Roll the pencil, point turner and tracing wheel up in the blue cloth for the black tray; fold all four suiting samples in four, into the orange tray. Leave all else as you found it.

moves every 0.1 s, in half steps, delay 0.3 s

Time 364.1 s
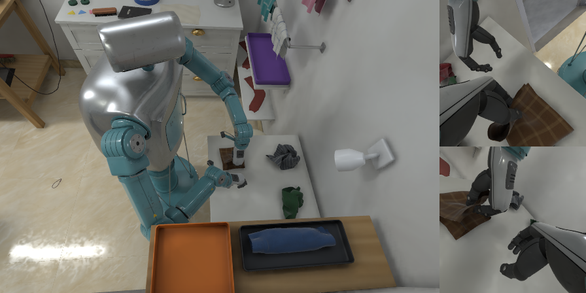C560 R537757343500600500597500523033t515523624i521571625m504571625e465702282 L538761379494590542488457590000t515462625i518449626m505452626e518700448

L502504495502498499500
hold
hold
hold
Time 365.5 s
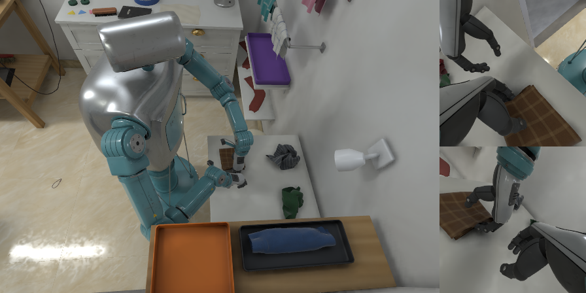C560 R537757343500600500597500524033t515523624i521571625m504571625e465702282 L539763377493588546486453587044t515483624i521423625m504424625e518699442

L500496500
Li500500501
L500496500
hold
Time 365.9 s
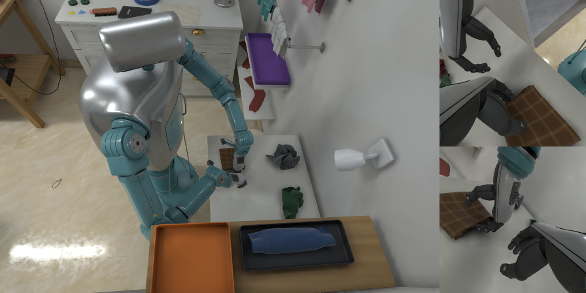C560 R537757343500600500597500524033t515523624i521571625m504571625e465702282 L539763377493588546486453587045t515483624i521423625m504423625e518699443

hold
hold
L501498493
L500496485
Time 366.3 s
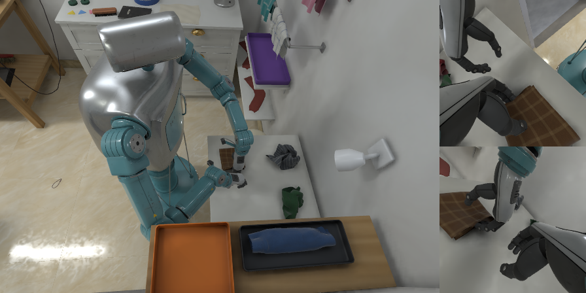C560 R537757343500600500597500524033t515523624i521571625m504571625e465702282 L539762377493588546486453587045t515483624i521423626m504423625e518699443

L501494482
L502494484
L500484491496500500500e496504502
L499472498488500499500e494510520
L499466503486500498500e494510531
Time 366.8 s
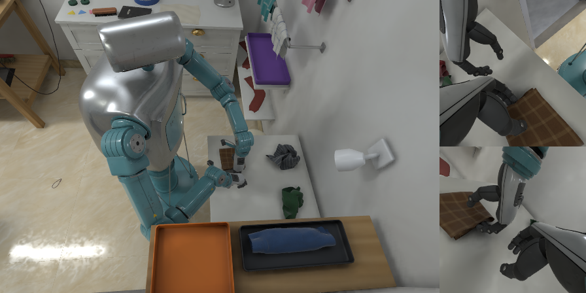C560 R537757343500600500597500523033t515523624i521571625m504571625e465702282 L539761374492588546486453587045t515483624i521423626m504423625e519698439

L501464508486500498500e496508537
L500468535481500497500e492510567
L500470565477500497500e477518597
L501470582474500496500e461522609
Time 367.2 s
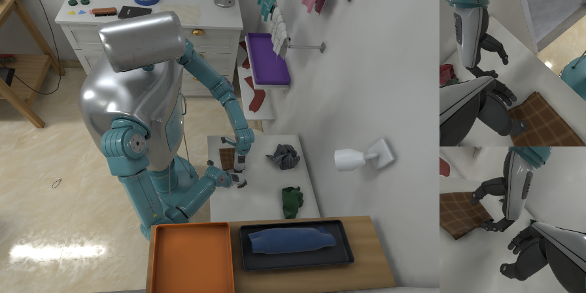C560 R537757343500600500597500524033t515523624i521571625m504571625e465702282 L539755373494592539486460591045t515483624i521423626m504423625e518700445

L502472584474500496500
L502474584474500496500
L502474584475500498500
L502472584475502498500
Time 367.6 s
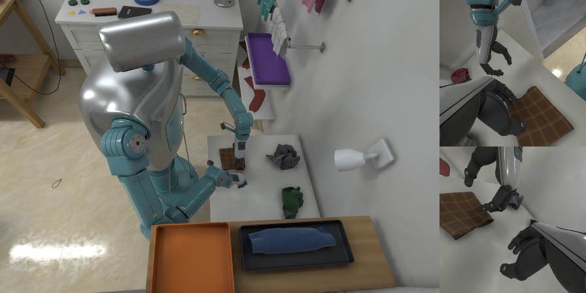C560 R537757343500600500597500524033t515523624i521571625m504571625e465702282 L539749386496597523485477596045t515483624i521423626m504423625e511704467

L502474578477502497500
L501484548486500498500
L501496517
hold
